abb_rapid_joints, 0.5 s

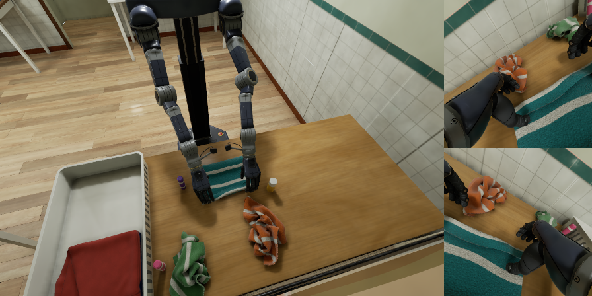R joints -6 58 -16 13 15 -21 12, 759 -85 850, 18 17 -97, 98 0 19, 68, tips 15 5 125, 21 89 125, 4 88 126, -13 88 122, -27 89 109. L joints -1 60 -56 12 47 -19 18, 760 92 850, 18 -18 -97, -98 0 -19, 68, tips 15 -6 124, 21 -88 125, 4 -89 125, -12 -88 122, -28 -90 109. Torso joints 670. Base. Camera 1154 -122 1733, -58 15 -80, 26 96 -1
T_ROB_R: MoveAbsJ [-6.1,57.8,-16.1,12.5,15.5,-21.1,11.7], vmax, fine, tool0;
T_ROB_R: g_MoveTo 68.0;
T_ROB_R: Set_thumb [14.9,5.5,124.6];
T_ROB_R: Set_index [21.1,88.6,125.4];
T_ROB_R: Set_middle [3.8,88.3,125.5];
T_ROB_R: Set_ring [-12.5,88.3,121.5];
T_ROB_R: Set_little [-27.0,89.2,109.2];
T_ROB_L: MoveAbsJ [-1.5,60.3,-56.4,12.3,47.3,-18.8,18.3], vmax, fine, tool0;
T_ROB_L: g_MoveTo 67.8;
T_ROB_L: Set_thumb [14.9,-5.5,124.1];
T_ROB_L: Set_index [21.0,-88.1,125.3];
T_ROB_L: Set_middle [3.7,-88.5,124.9];
T_ROB_L: Set_ring [-12.4,-88.1,121.6];
T_ROB_L: Set_little [-27.7,-89.6,109.1];
Set_torso [670.0];
Set_base [0.0,0.0,0.0];

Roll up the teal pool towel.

T_ROB_R: MoveAbsJ [-5.3,57.8,-20.8,13.7,18.4,-22.7,13.3], vmax, fine, tool0;
T_ROB_R: g_MoveTo 67.7;
T_ROB_R: Set_thumb [14.7,5.1,124.2];
T_ROB_R: Set_index [21.3,88.0,125.4];
T_ROB_R: Set_middle [3.8,88.2,125.6];
T_ROB_R: Set_ring [-12.4,88.3,121.1];
T_ROB_R: Set_little [-27.3,90.9,108.6];
T_ROB_L: MoveAbsJ [-0.4,60.2,-57.0,14.5,46.0,-20.6,20.1], vmax, fine, tool0;
T_ROB_L: g_MoveTo 68.0;
T_ROB_L: Set_thumb [15.3,-4.7,124.3];
T_ROB_L: Set_index [21.4,-87.9,125.0];
T_ROB_L: Set_middle [3.7,-88.6,124.9];
T_ROB_L: Set_ring [-12.7,-87.7,122.1];
T_ROB_L: Set_little [-27.7,-90.2,109.2];
